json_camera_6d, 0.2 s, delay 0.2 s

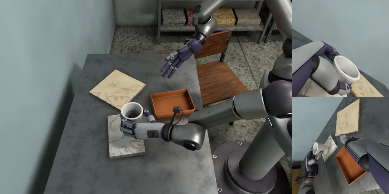R 165 -126 987, -9 82 -56, -76 31 58, 34, tips 61 114 82, 33 159 105, 5 170 111, -22 160 106. L -49 72 895, -46 -39 80, 88 -30 36, 69, tips 17 -10 137, 27 -96 138, 6 -94 138, -15 -90 134. Camera 1637, -2 -66 -75
{"right": {"position": [0.165, -0.126, 0.987], "rotation": [-0.648, -0.475, -0.596, -0.756, 0.307, 0.578], "gripper": 0.034, "thumb": [0.061, 0.114, 0.082], "index": [0.033, 0.159, 0.105], "middle": [0.005, 0.170, 0.111], "ring": [-0.022, 0.160, 0.106]}, "left": {"position": [-0.049, 0.072, 0.895], "rotation": [-0.097, -0.873, -0.478, 0.884, -0.297, 0.362], "gripper": 0.069, "thumb": [0.017, -0.010, 0.137], "index": [0.027, -0.096, 0.138], "middle": [0.006, -0.094, 0.138], "ring": [-0.015, -0.090, 0.134]}}

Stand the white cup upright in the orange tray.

{"right": {"position": [0.165, -0.126, 0.987], "rotation": [-0.648, -0.475, -0.596, -0.756, 0.306, 0.579], "gripper": 0.034, "thumb": [0.061, 0.114, 0.082], "index": [0.033, 0.159, 0.105], "middle": [0.005, 0.170, 0.111], "ring": [-0.022, 0.160, 0.106]}, "left": {"position": [0.026, 0.025, 0.929], "rotation": [-0.064, -0.878, -0.475, 0.927, -0.228, 0.296], "gripper": 0.054, "thumb": [0.018, -0.022, 0.136], "index": [0.026, -0.087, 0.138], "middle": [0.005, -0.091, 0.137], "ring": [-0.015, -0.090, 0.134]}}
